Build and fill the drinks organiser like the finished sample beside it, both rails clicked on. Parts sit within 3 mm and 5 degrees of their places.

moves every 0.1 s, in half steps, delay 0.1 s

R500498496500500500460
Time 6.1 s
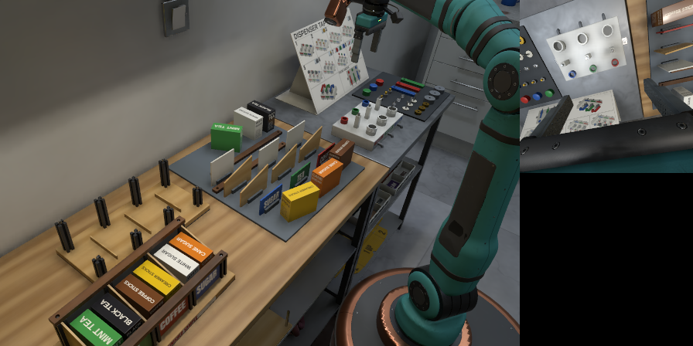C538 R586626562500600500436500423110

R491508485500512500460
R473524468500528500460
R455544446500550500460
R440558431500568500460
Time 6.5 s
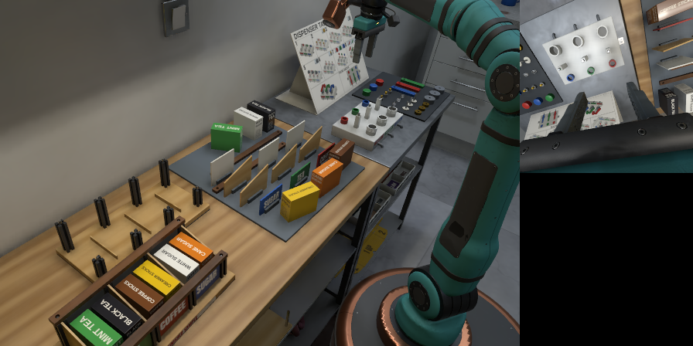C538 R584629559500600500429500430052

R431568420500580500479
R427570416502584500500
R427572416502586500500
R427572416500586500500
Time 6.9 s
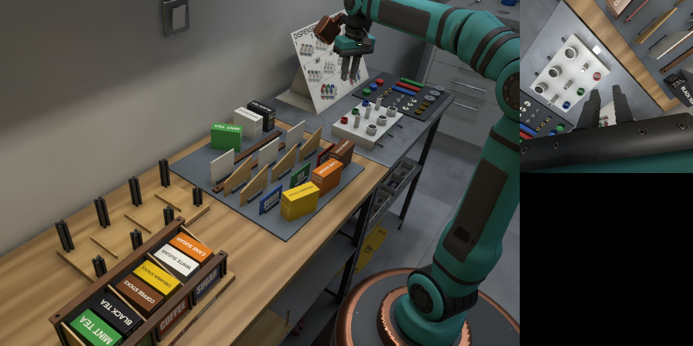C538 R574639548500600500407500463020

R427572416500586500500
R427572416500586502500
R427572416500586502500
R428572416500584502500
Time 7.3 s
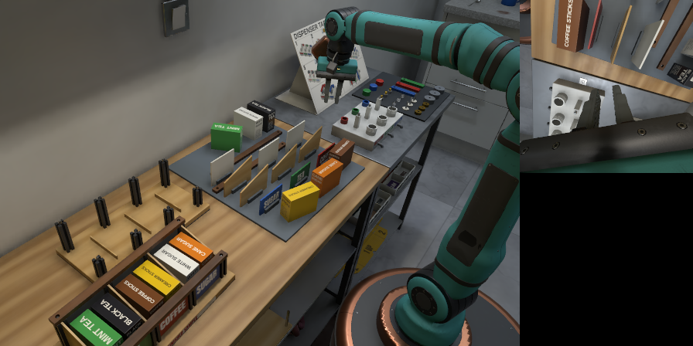C538 R561652534501600500401501513020

R435566423500576500500
R446554436500562500500
R464536457500542500500
R482518475
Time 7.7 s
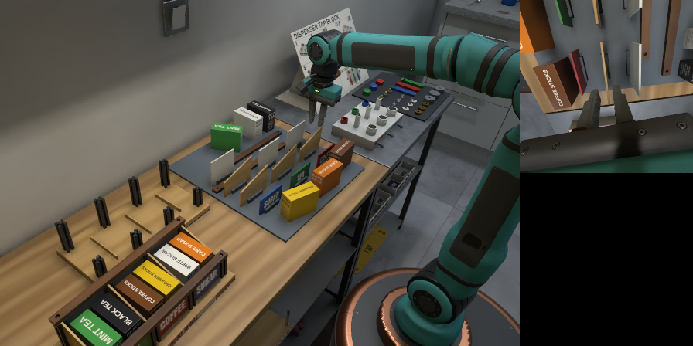C538 R548664520501600500419501559020

hold
hold
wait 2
R500498500500502500500
R502496498
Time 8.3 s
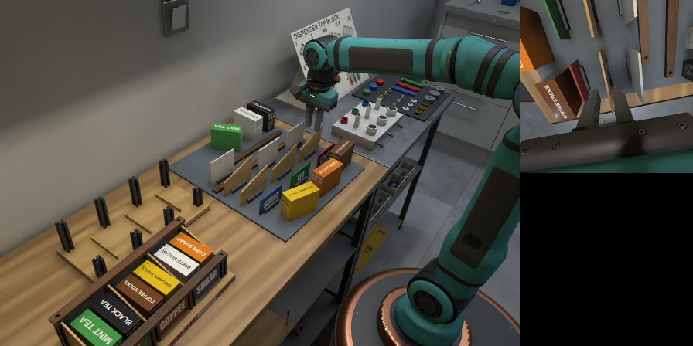C538 R547666518501600500423501563020

hold
R502494498
hold
hold
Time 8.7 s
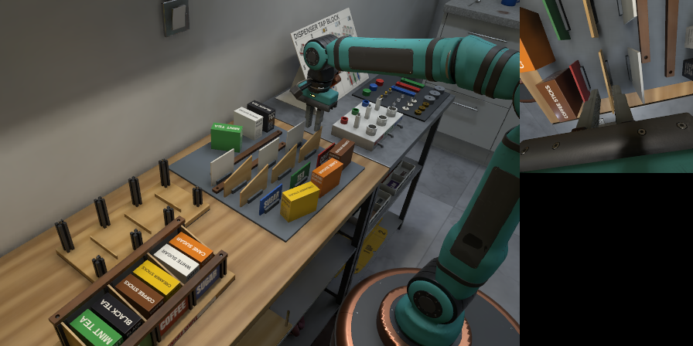C538 R547666518501600500423501564020

hold
R502528500
R504556500500498502500
R504580500
R502580500
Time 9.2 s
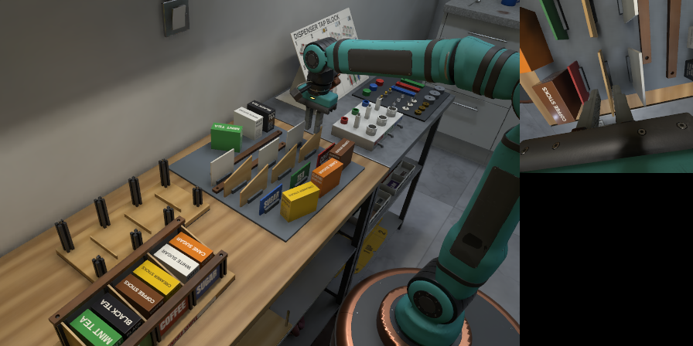C538 R547670518500600500423501564020

R502560498
R502536498
hold
hold
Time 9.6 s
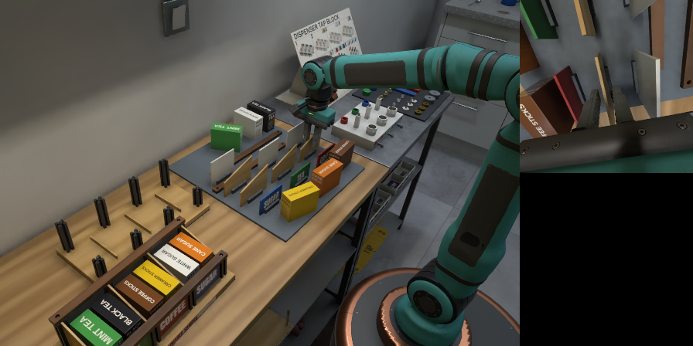C538 R547681518500600500423500563020

hold
R500498500500500500480
hold
hold
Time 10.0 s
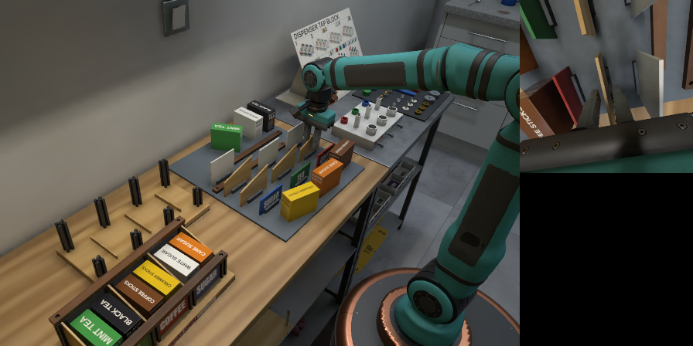C538 R547682518500600500423500563019

hold
hold
hold
R502468498
R502436498
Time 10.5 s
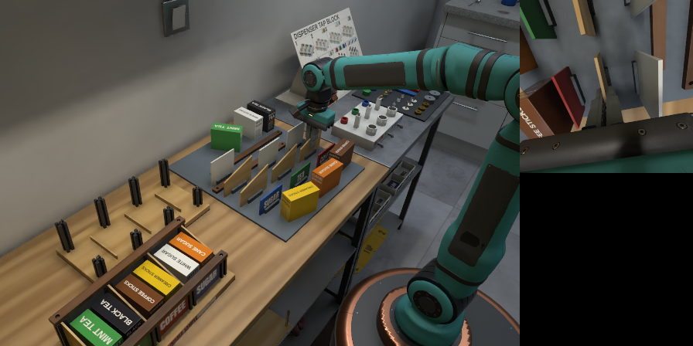C538 R547682518500600500423500563003

R502396498
R497374494
R472374474500492500500
R441392449500484500500
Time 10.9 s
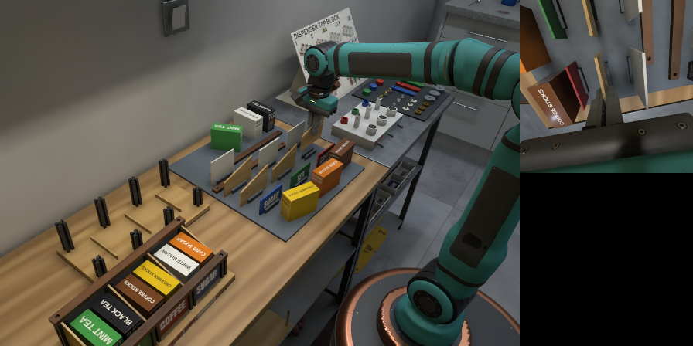C538 R547668518500600500423500563003

R411428423500472500500
R392460407500464500500
R381482398498460500500
R378492392498458500500
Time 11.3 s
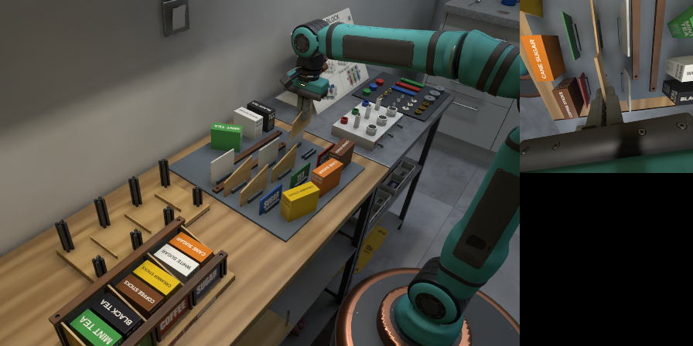C538 R534653508500600501415500552003

R376496392498456500500
R376498392498456502500
R376498392498456502500
R376500392498458502500
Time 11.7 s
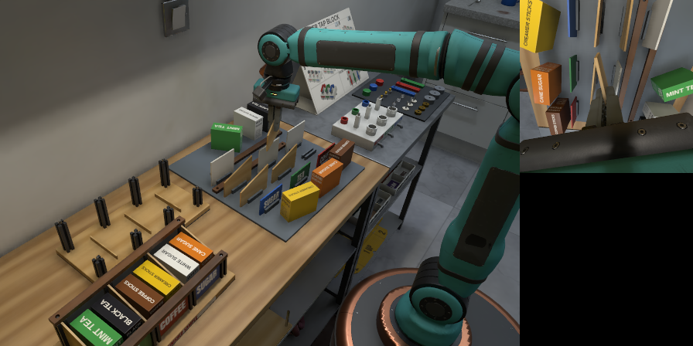C538 R513652490501600500404501529003

R376500392498458500500
R376500392498458500500
R376498392498456502500
R376498392498456502500
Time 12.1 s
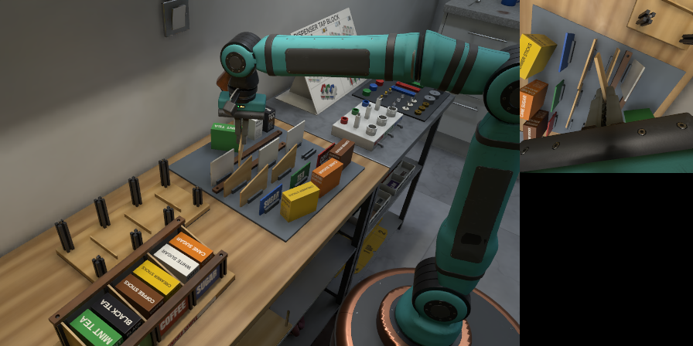C538 R492652472501600500400501505003

R378498394498456502500
R378500394498458500500
R378500394498458500500
R376498392498458500500
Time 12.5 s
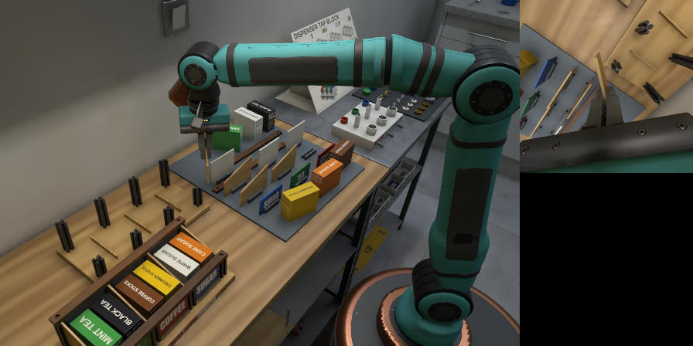C538 R471651454501600500402501479003

R376498392498456502500
R376498394498456502500
R378498394498456502500
R378498394498458502500
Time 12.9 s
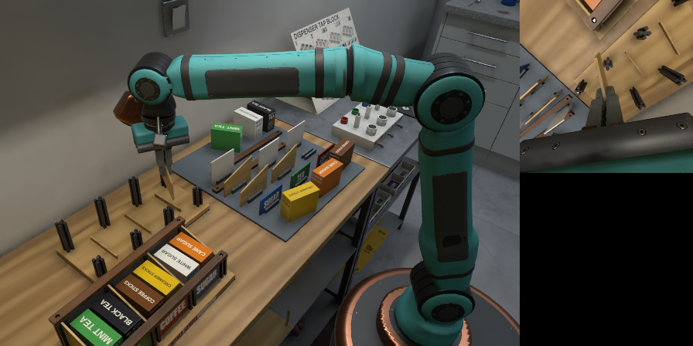C538 R450651436501600500411501455003

R378498394500458500500
R379500396500458500500
R383504398498458500500
R391508405498462502500
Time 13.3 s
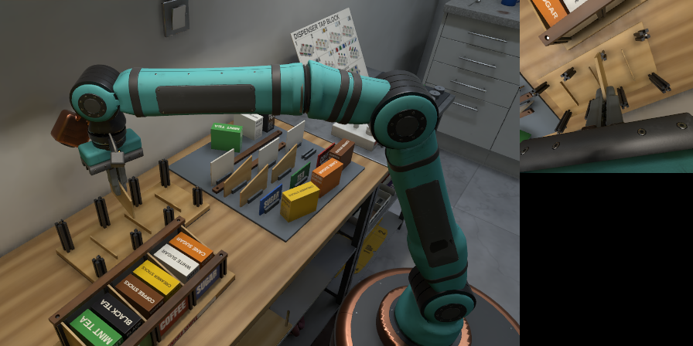C538 R429651419501600501425501434003

R413514425498470502500
R437520445498480502500
R467516471
hold
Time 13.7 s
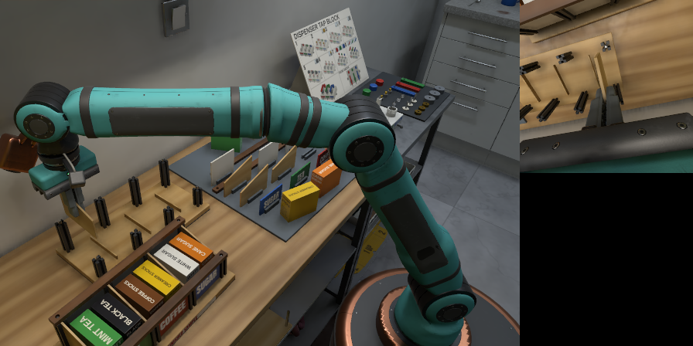C538 R412653405501600500439501421003

R500500496
R502498500500500500500
hold
hold
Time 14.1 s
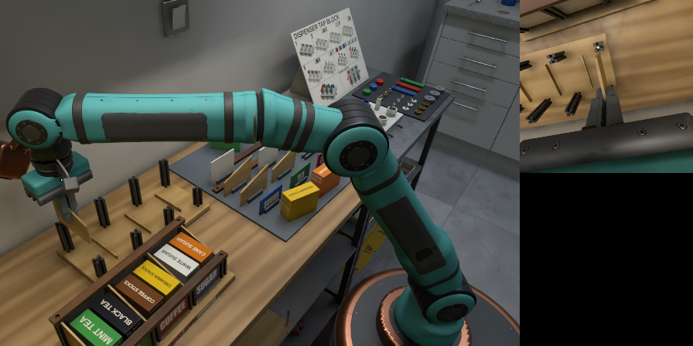C538 R411655403500600500440500420003

R506496497
R508498497500498500500
R508504497
R506514497
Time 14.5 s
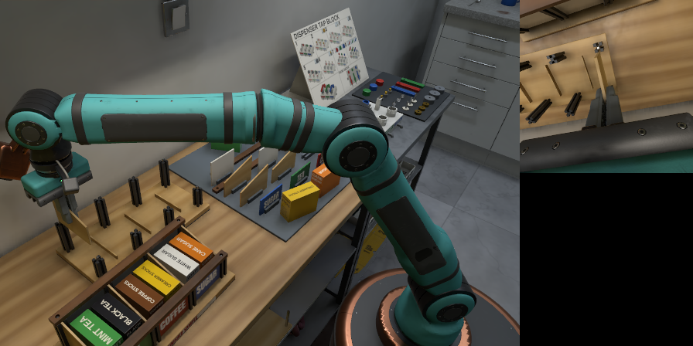C538 R411655403501600500440500420003

R504518500
R502522500
R500526502
R498532504
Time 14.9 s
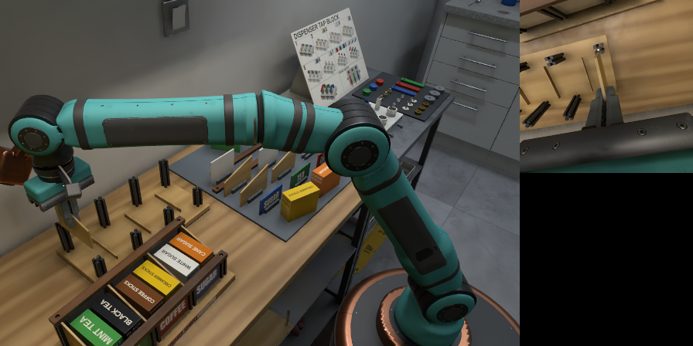C538 R411658403501600500440500420003

R498534502
R500528500500500500500
R502522500
R502522500
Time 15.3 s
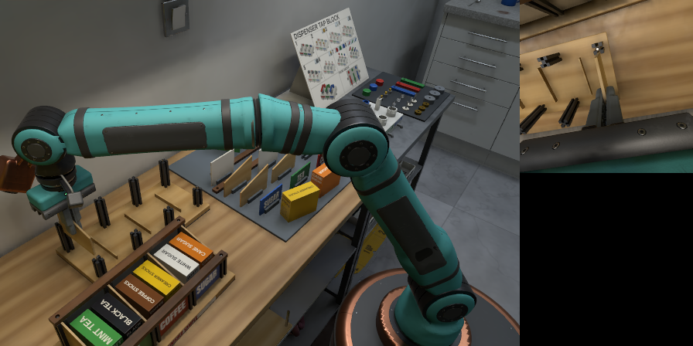C538 R411663403501600500440500420003

R502534498
R504548498
R504560498
R502560498
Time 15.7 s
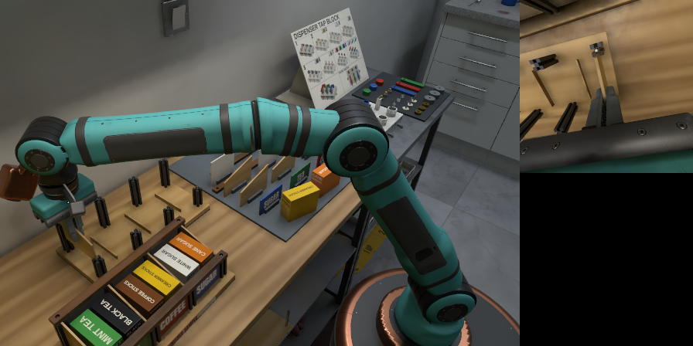C538 R411670403501600500440501420003

R502544498
R502526498
R502510498
R502502498
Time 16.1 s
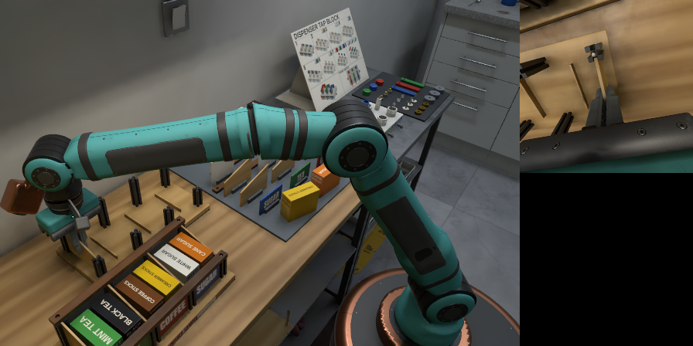C538 R411679403501600500440501420003

hold
hold
R502496500
hold
hold
hold
R502496500
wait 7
R502496500500500500510
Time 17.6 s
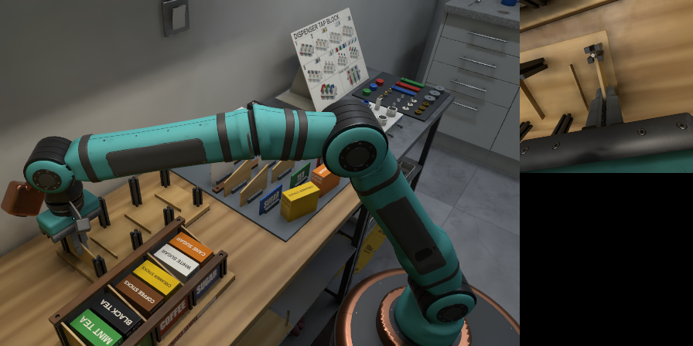C538 R411679403501600500440501420003

R502496500500500500509
hold
hold
hold
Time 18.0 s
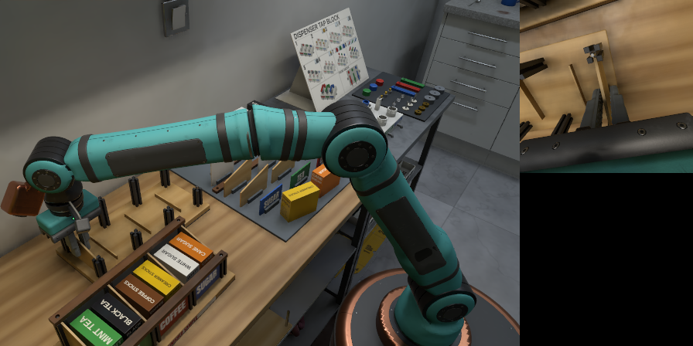C538 R411679403501600500440501420013

hold
hold
hold
hold
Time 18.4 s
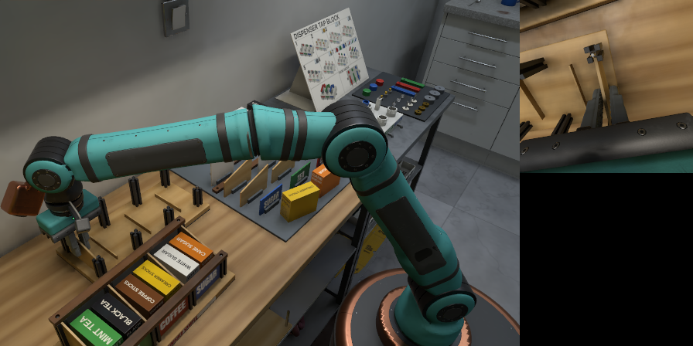C538 R411679403501600500440501420012

hold
R504496502
hold
hold
hold
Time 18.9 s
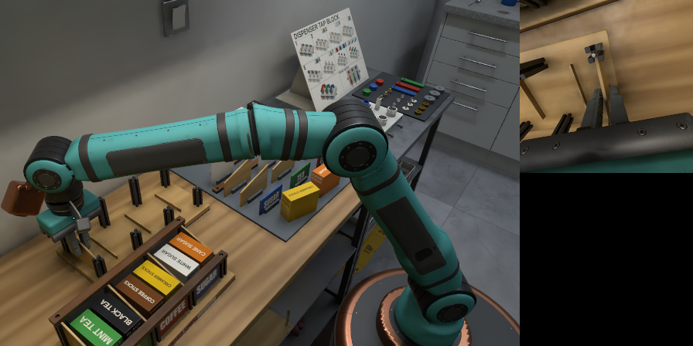C538 R411679403501600500440501420012

R502470498
R504440500
R514404505500502500500
R532388519500508500508
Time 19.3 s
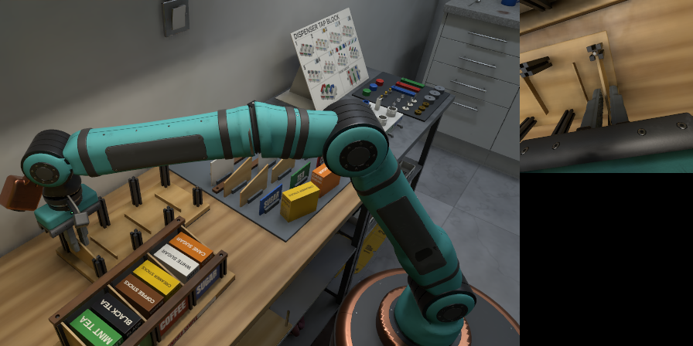C538 R411674403501600500440501420012

R564404541500524500500
R594434564500542500500
R617468578500556500500
R626490586500564500500
